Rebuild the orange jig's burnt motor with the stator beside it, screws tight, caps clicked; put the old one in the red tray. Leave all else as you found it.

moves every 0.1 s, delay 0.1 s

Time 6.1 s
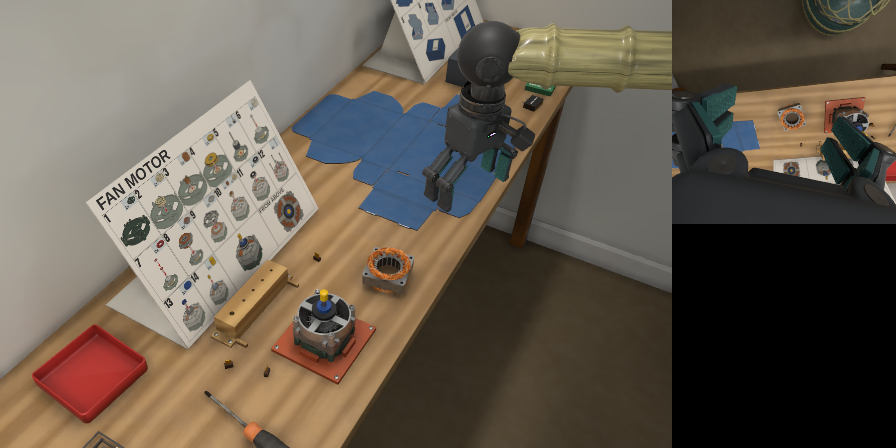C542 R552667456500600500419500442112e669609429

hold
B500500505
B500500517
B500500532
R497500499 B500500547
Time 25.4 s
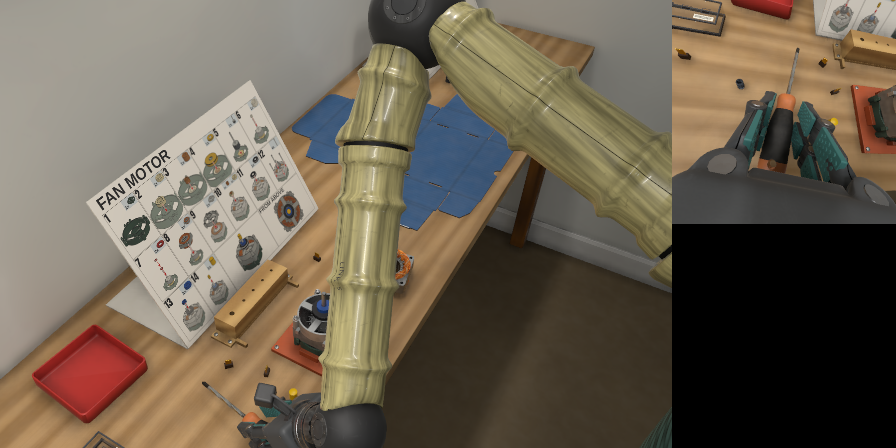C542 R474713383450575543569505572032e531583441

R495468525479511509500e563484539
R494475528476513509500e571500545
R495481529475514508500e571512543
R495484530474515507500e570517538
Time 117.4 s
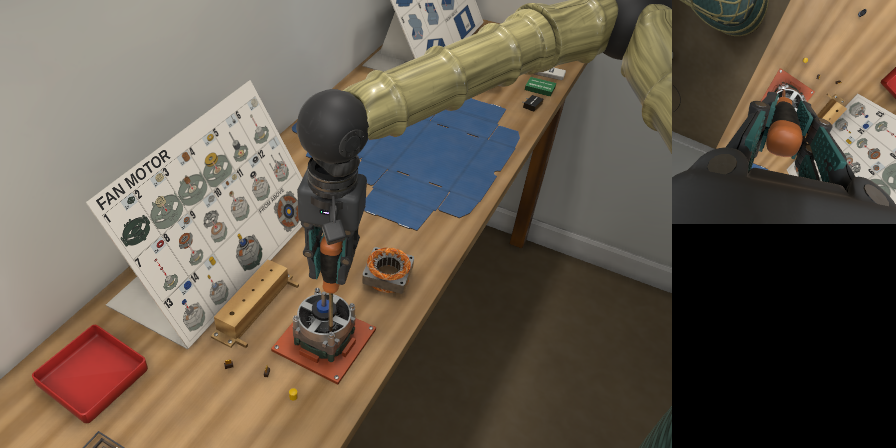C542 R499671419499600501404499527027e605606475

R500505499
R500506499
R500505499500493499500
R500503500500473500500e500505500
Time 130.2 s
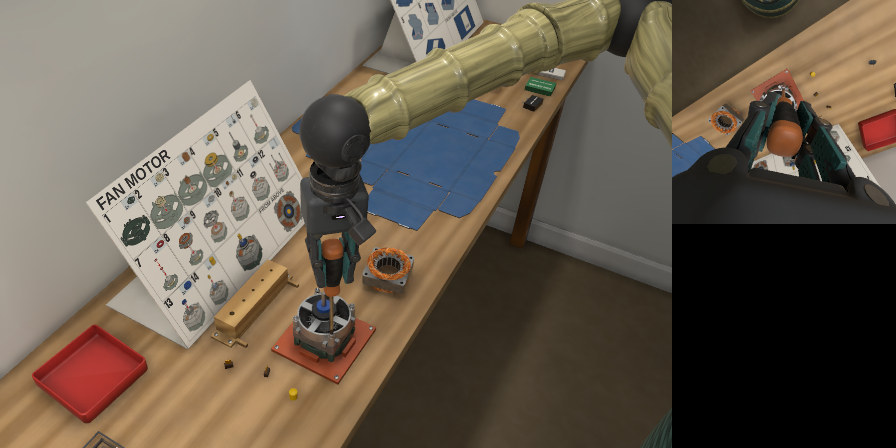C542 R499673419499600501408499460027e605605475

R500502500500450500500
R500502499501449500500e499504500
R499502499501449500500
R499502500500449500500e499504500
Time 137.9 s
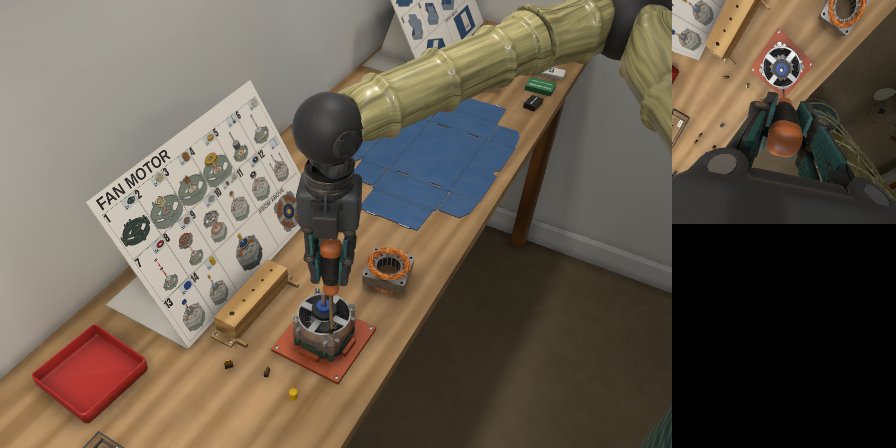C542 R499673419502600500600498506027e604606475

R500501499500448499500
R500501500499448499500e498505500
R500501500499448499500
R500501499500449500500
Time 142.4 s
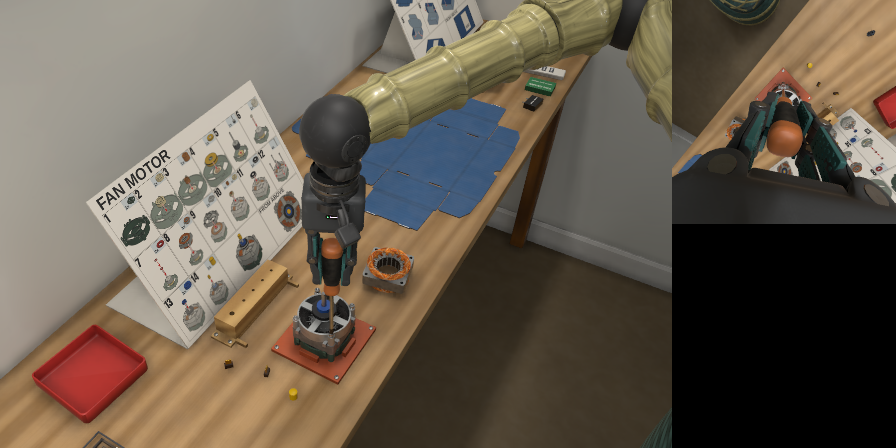C542 R499673419498600501401499488027e605602475

R499502500499449500500e503505501
R500502499500449500500
R500502499500449500500e502504501
R500502499500449500500
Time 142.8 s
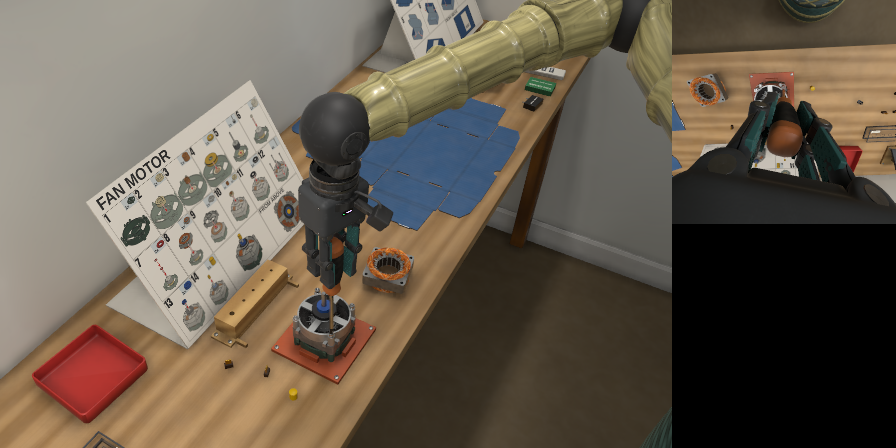C542 R499673419498600500436499423027e606603475

R499502499499449500500e501505501
R499502499499450500500
R500502499500449500500e501504501
R500502499500449500500
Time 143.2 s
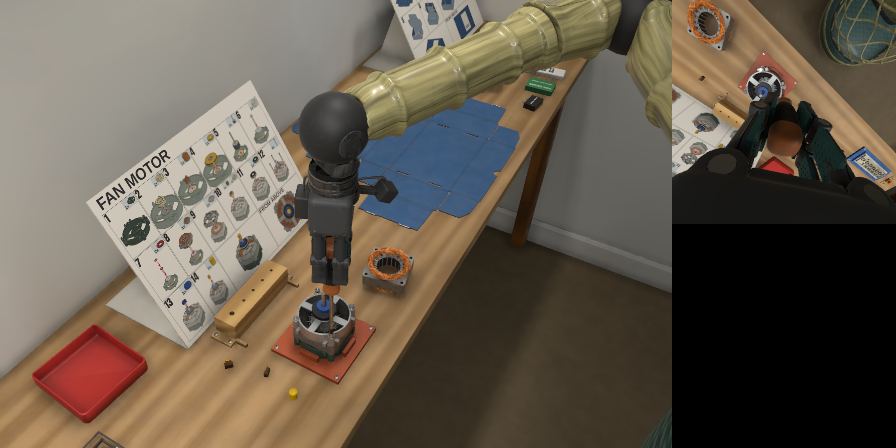C542 R499673419499600499507499400027e605604475

R500502500499450500500e499504500
R500502500499450500500
R500502499499450500500e498504500
R500501499500452500500
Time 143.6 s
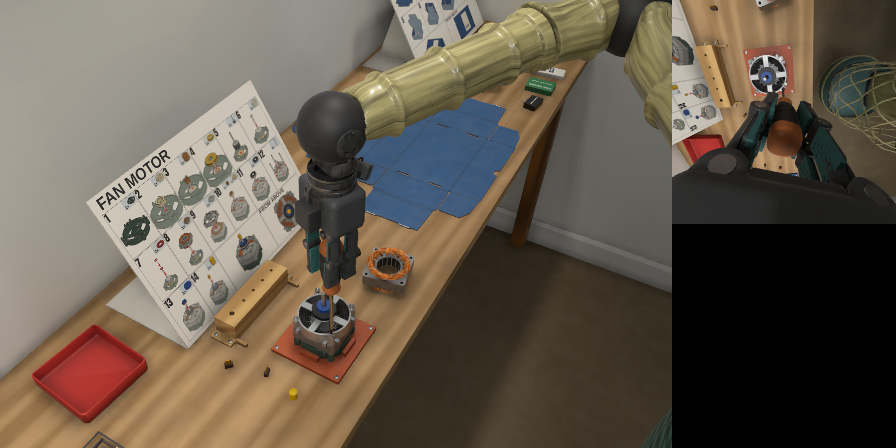C542 R499673419500600498573499432027e605605475

R500497499500468500500
R500491499
R500490500499503500500
R499493500500513500500e500500500
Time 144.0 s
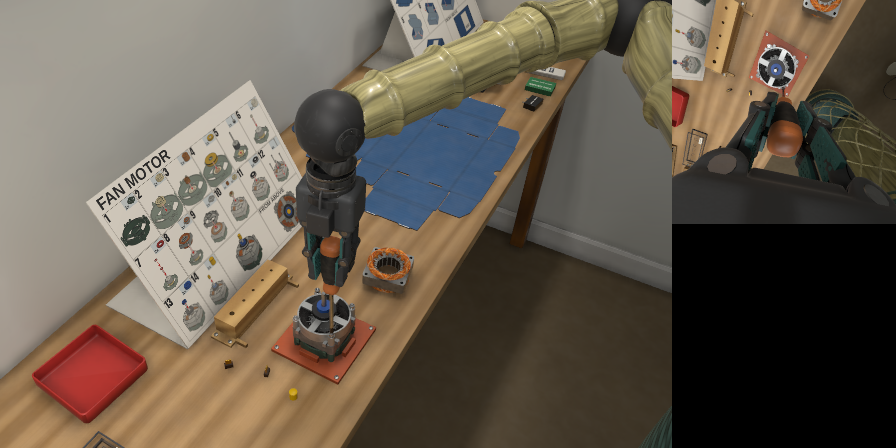C542 R499670419501600498593499463027e605604475

R497496501500524499500e498501500
R495498502500534499500e495499499
R494500503501542499500e497497500
R493500504501548500500e495497499
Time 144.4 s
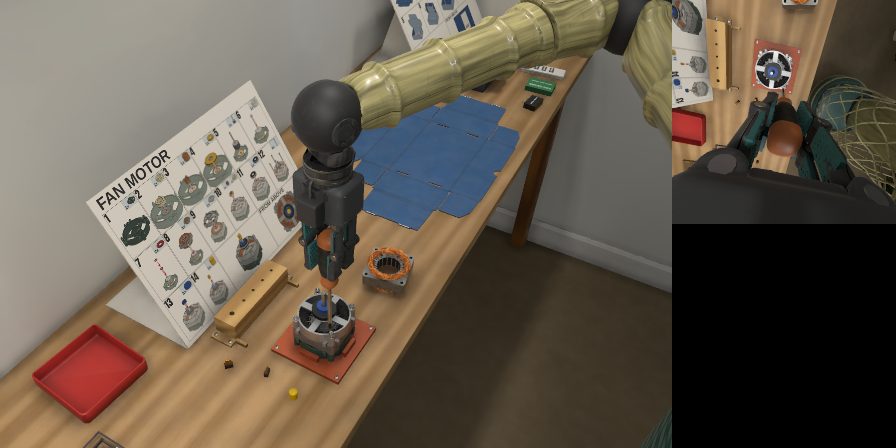C542 R497669420501600498570498428027e604603475

R492500504501551500500e495496499
R491499504501552500500e494495499
R491500504501552500500e494496499
R492500504501553500500e494497499
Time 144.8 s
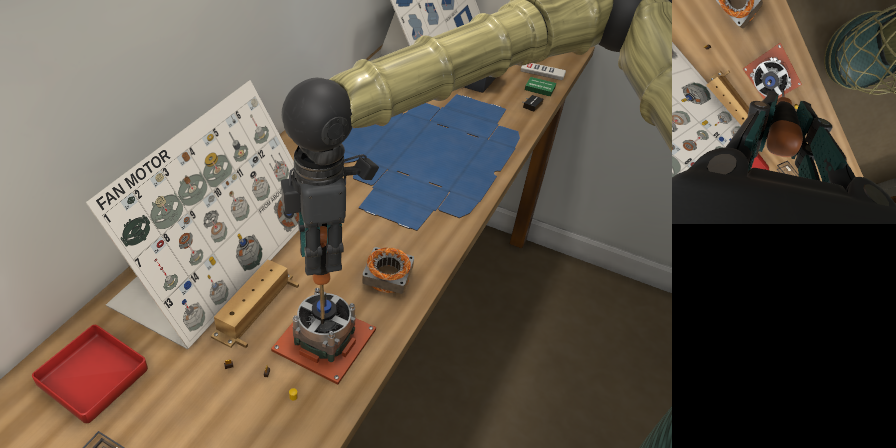C542 R494669422500600499500499400027e601602475

R492500504501553500500e494497499
R492500504500552501500e496496499
R491500504500552501500e495496499
R492499504501553501500e495496499
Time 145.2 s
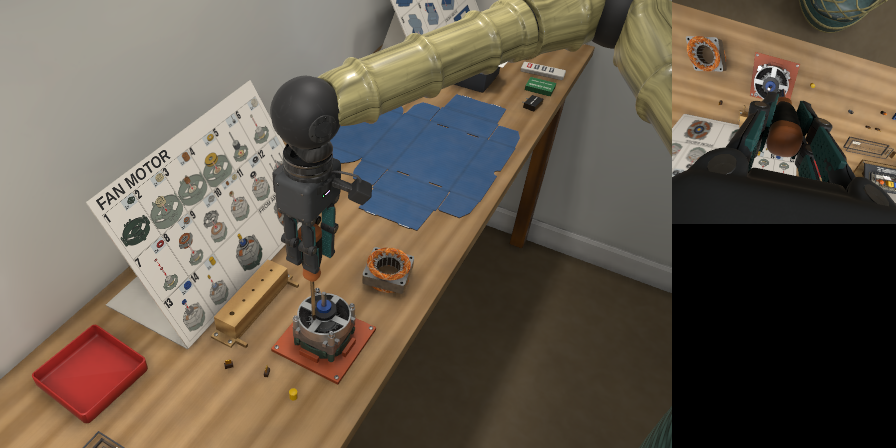C542 R490670424500600500429500430027e599600474

R492500504501552500500e494497499
R492500504500552501500e493497498
R492500504500550501500e496495499
R493499504500546501500e496497499
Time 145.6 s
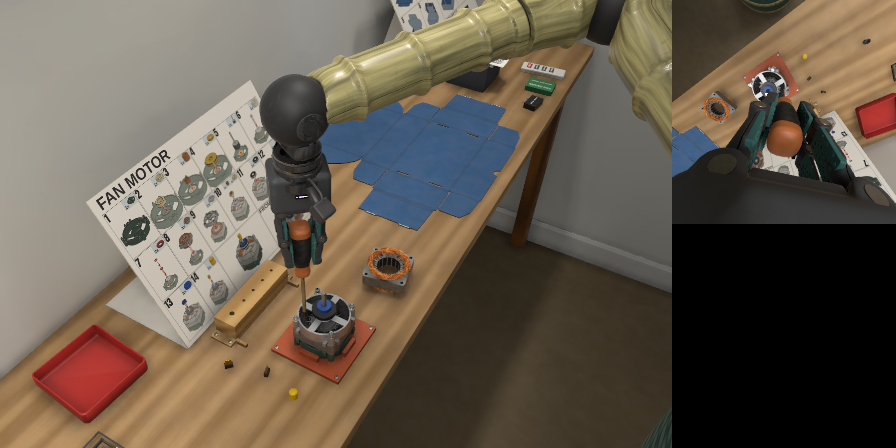C542 R487670427500600501400500501027e596598474

R494500503500537501500e496499499
R496503501500525501500
R498504501500515500500
R500502500500506500500
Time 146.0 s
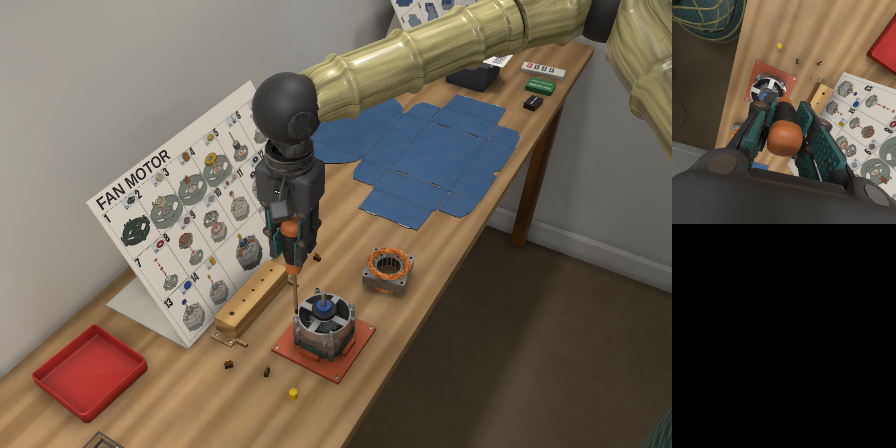C542 R484671428499600501412499548027e595598473

hold
hold
hold
R499502500
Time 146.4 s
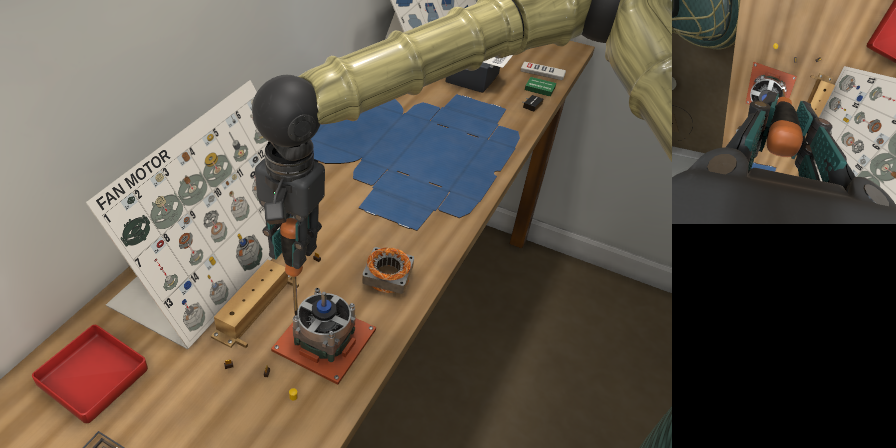C542 R485671428499600501413499550027e595598473

R499505500
R499506499
R499506499501497500500
R500504499501479500500e500504501
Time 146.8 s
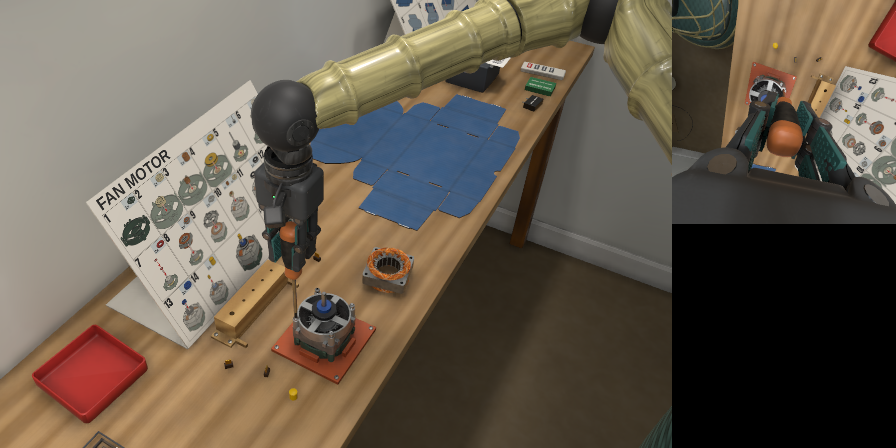C542 R484673428500600502413499548027e594598473

R500502500500461500500e504506502
R500502501499452500500
R500502501500450500500e502505501
R500502500500450500500
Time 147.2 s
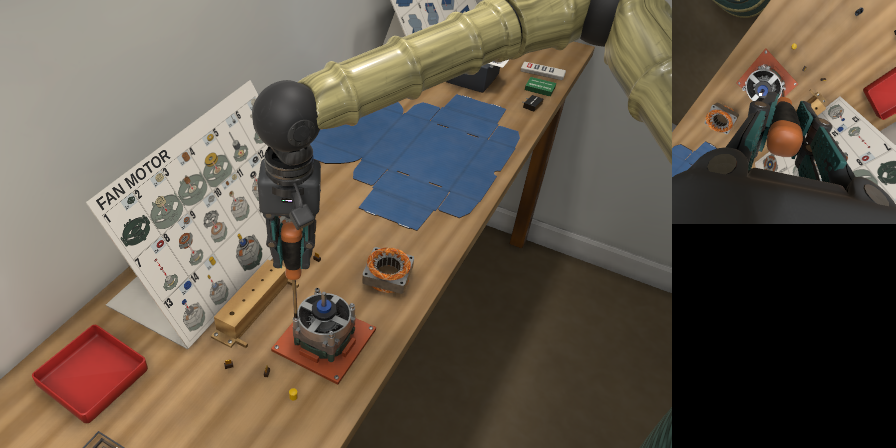C542 R484673428499600501401499485027e595600474

R499502499500450500500e501505501
R499502499501449500500
R500502500500449500500e502504501
R500502500500450500500
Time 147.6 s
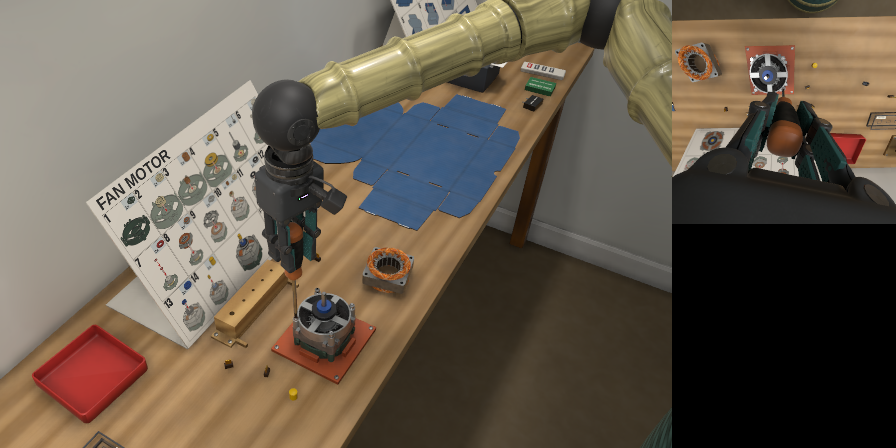C542 R484673428499600500438499422027e595601474

R500502500500450500500e501505501
R499503500500450500500
R499503500500450500500e500506501
R500503499500450500500
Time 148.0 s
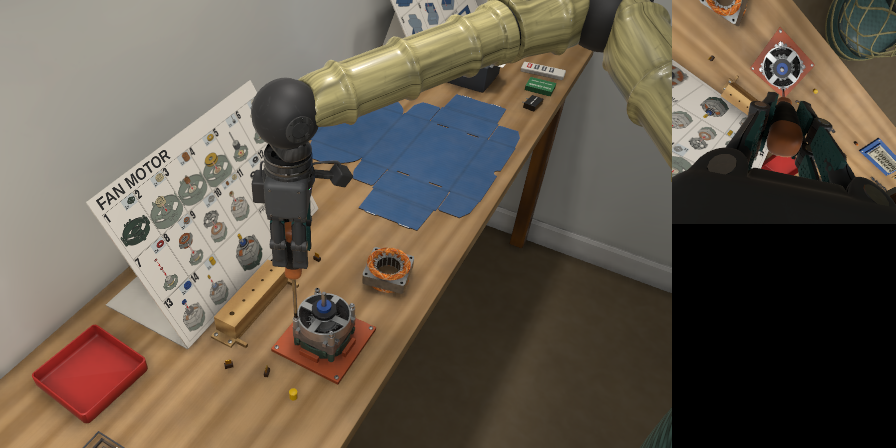C542 R484673428500600499508499400027e595603474

R500503499500449500500e498503500
R500503500500450500500e498504500
R500503500500449500500
R500503499500448500500e500504501
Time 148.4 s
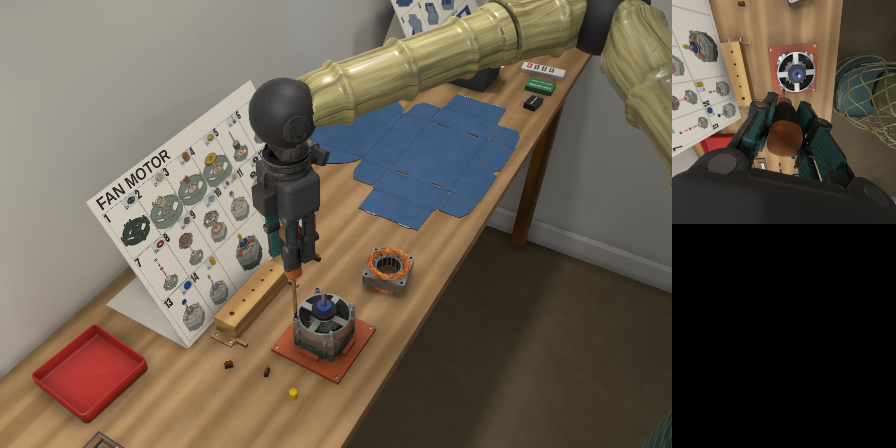C542 R484673428501600498574498433027e594603474

R500503499501447500500
R500503499500447500500e498504500
R500503500500447500500
R500503500500448500500e498504500
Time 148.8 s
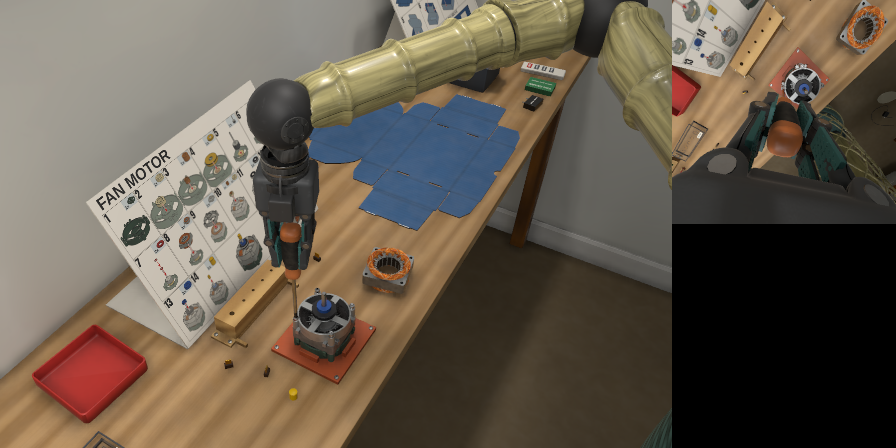C542 R484673428502600499600498505027e594604474

R500503500500448500500
R500503500500448500500e498506500
R500503499501447500500
R500503499500447500500e499503500
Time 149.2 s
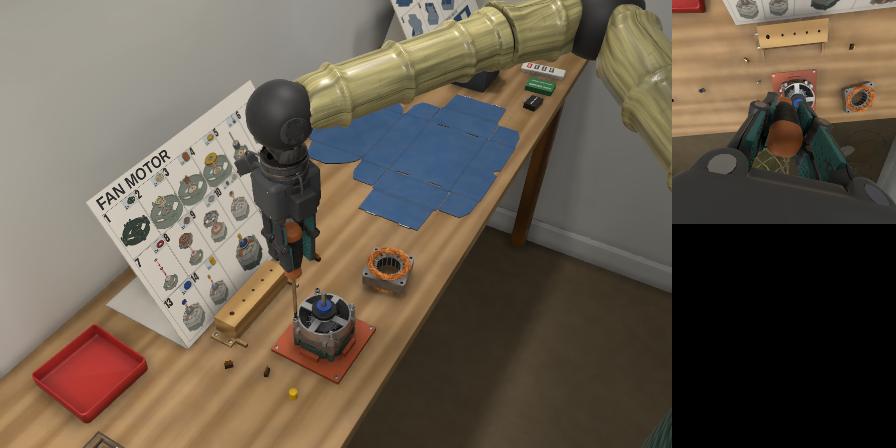C542 R484673428502600501567498574027e593605474

R500501500500452500500
R500496500500472500500
R500492500500494500500
R500492499500517500500e500500500
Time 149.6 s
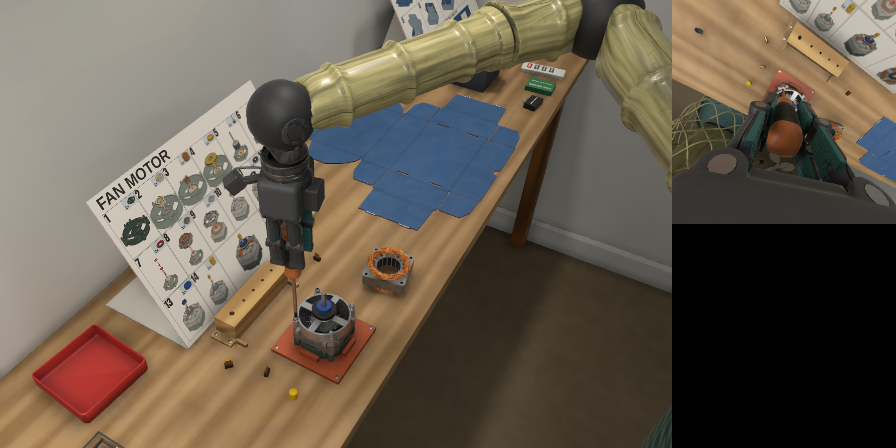C542 R484672428502600501530498595027e593605474

R500496499500534500500e500500500
R500499499500544500500e500499500
R499500500500549500500
R500500500500551500500e501499500
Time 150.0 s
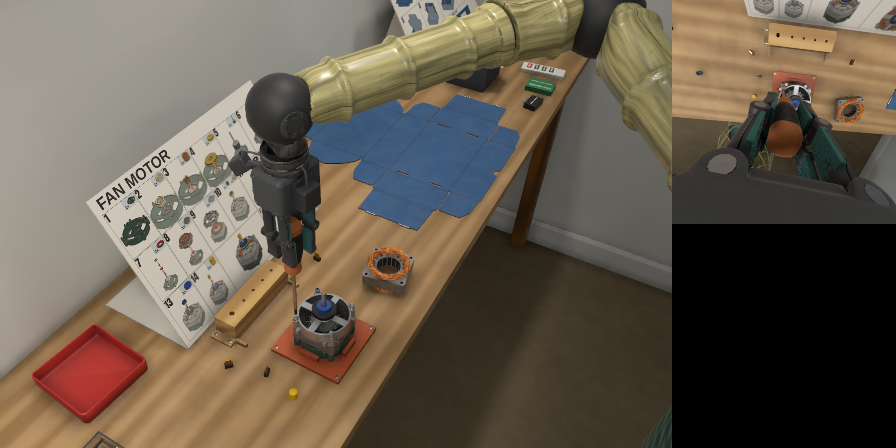C542 R484671428502600500580498560027e593604474

R500499499501552500500
R500500499501552500500e501498500
R500499499500552500500
R500499500500551500500e502497500
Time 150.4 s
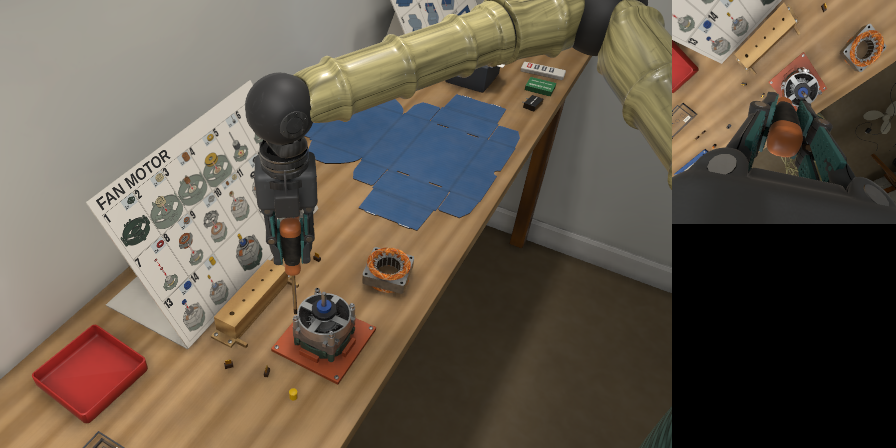C542 R484671428502600499599498486027e594603474

R500499500500551500500
R500500499500551500500e501499500
R500500499500551501500
R500500499500552500500e502498500
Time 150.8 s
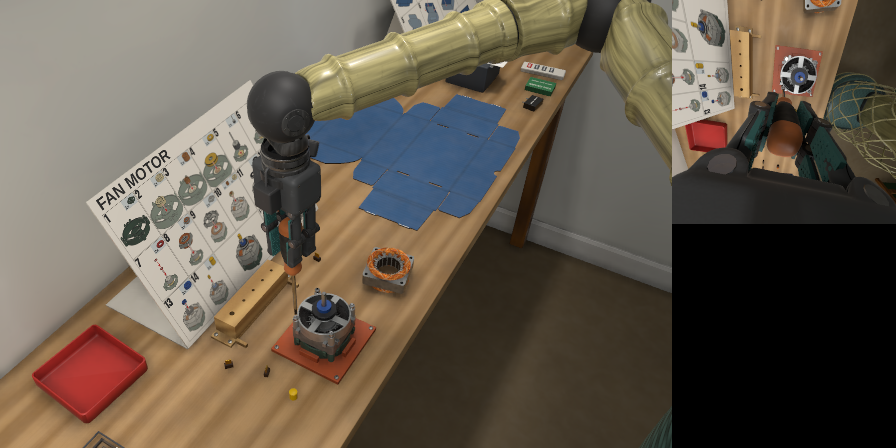C542 R484671428500600499561499421027e595602474

R501499499500551500500
R500499499500550500500e502498500
R500499499500549500500
R500500500500549500500e501499500
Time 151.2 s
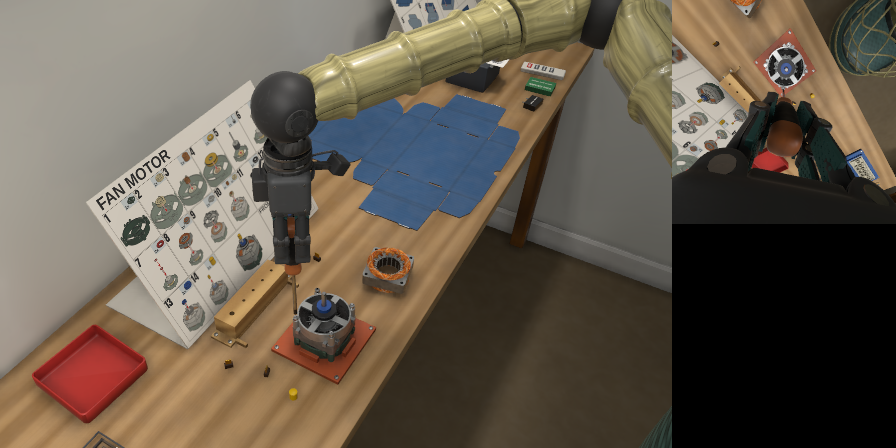C542 R484671428499600499489499401027e595601474

R500499500500549500500
R500500499500550500500e501497500
R500499499500550500500
R500499499500550500500e500499500
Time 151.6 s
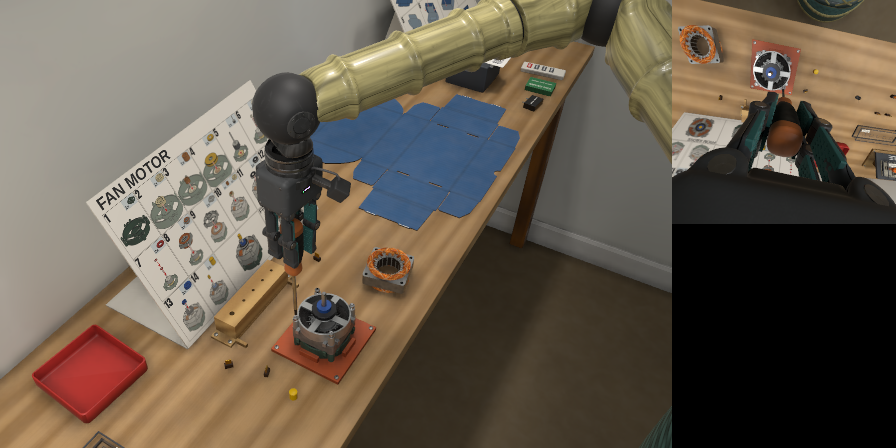C542 R484671428499600500424499435027e595599474

R500499499500549500500
R500500499500549500500e498497499
R499499499500549500500
R500500499500549500500e498497499
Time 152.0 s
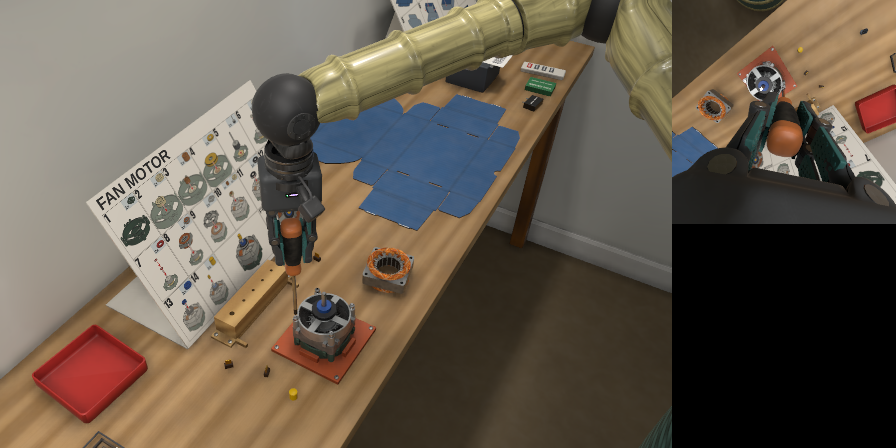C542 R484671428499600501400499503027e595598473

R500499500500536500500
R500500500500517500500
hold
R500499499
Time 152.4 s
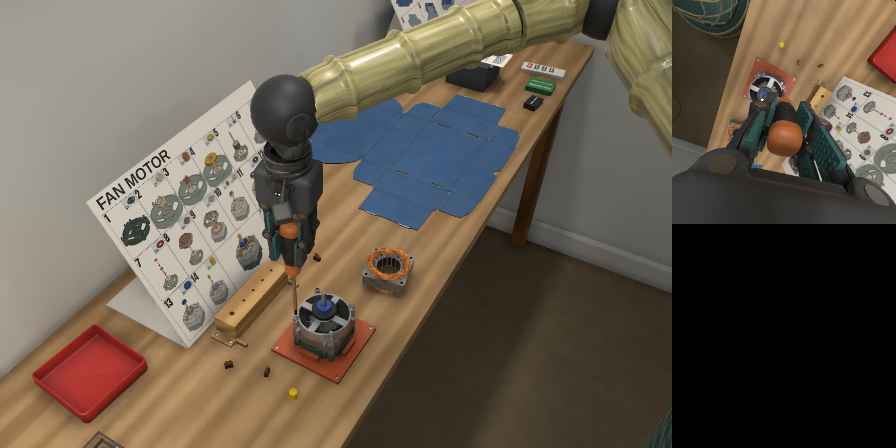C542 R484671428499600501407499536027e594597473

hold
hold
R500502500
R500504499501500501500
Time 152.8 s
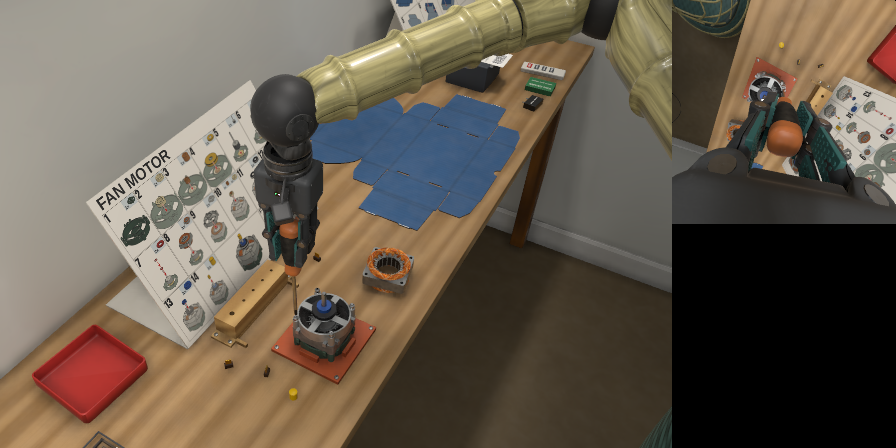C542 R484672428499600501407499536027e594597473

R500506499
R500505499500497500500
R500504500500479500500e501505501
R500502500500460500500e504506502
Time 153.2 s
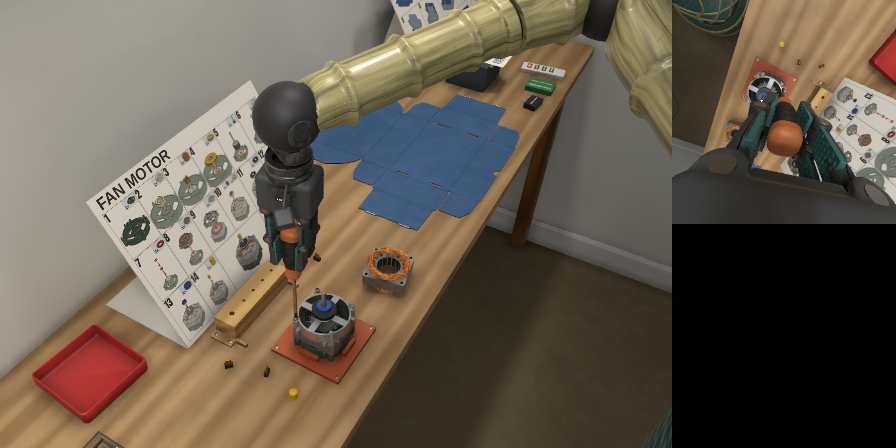C542 R484673428499600502403499524027e594598473

R500502500500451500500
R500502500500449500500e502505501
R499502500501449500500
R499502500501449500500e500506501
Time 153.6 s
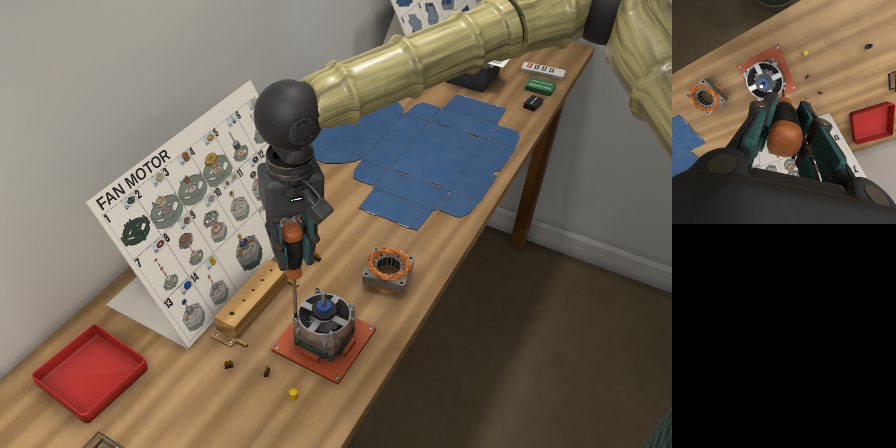C542 R484673428498600500412499452027e595599474

R499502500501449500500
R500502500500449500500e501505501
R500502500500449500500
R500502499501450500500e498504500
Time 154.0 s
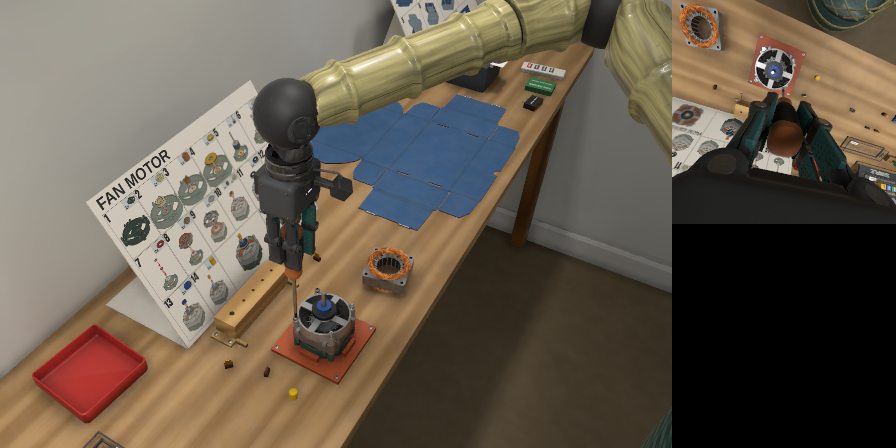C542 R484673428499600499470498405027e596601474

R499502499501449500500
R499502499501449500500e497504500
R499502500500450500500
R500502500500449500500e498504500
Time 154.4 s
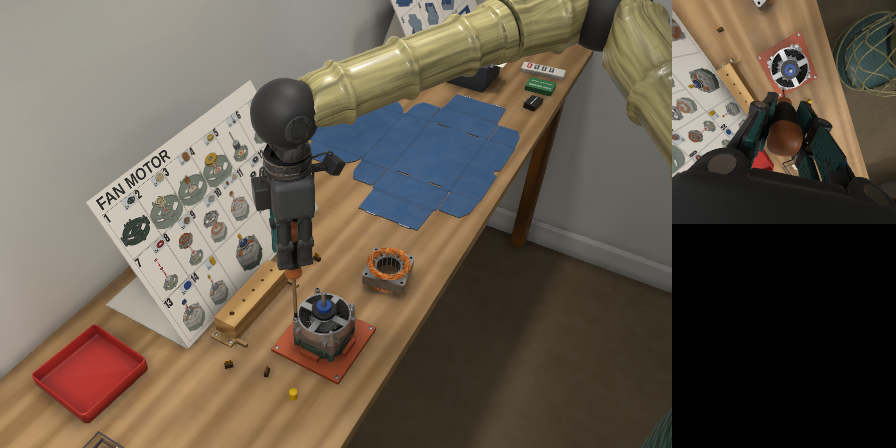C542 R484673428500600499543499410027e595602474

R500502499500449500500
R500502499501449500500e500504501
R500502499501449500500
R500502499500449500500e498504500
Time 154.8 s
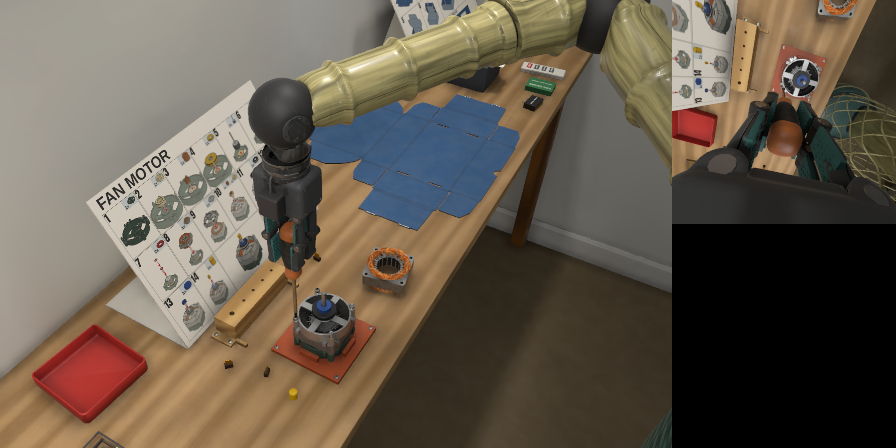C542 R484673428501600499593498464027e594603474

R500502500500448500500
R500502499500447500500e498504500
R500502499501447500500
R500502499501447500500e501504501
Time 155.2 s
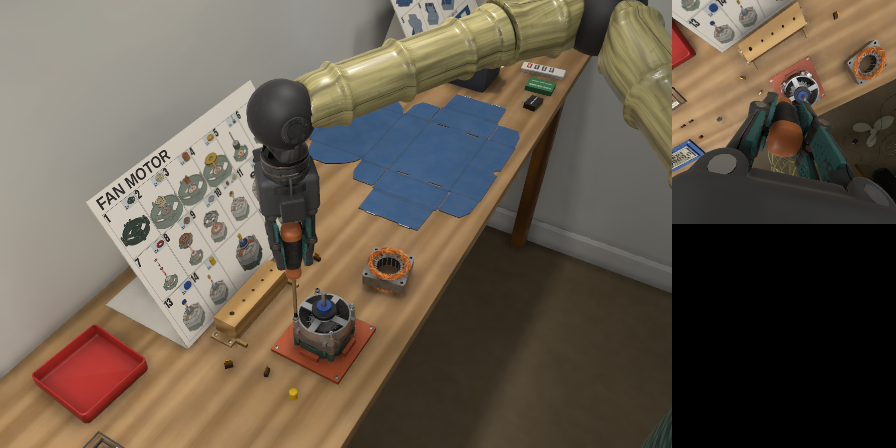C542 R484673428502600501591498540027e593604474

R500502500500447500500
R500502500500448500500e502504501
R500501500500452500500
R500496499501468500500
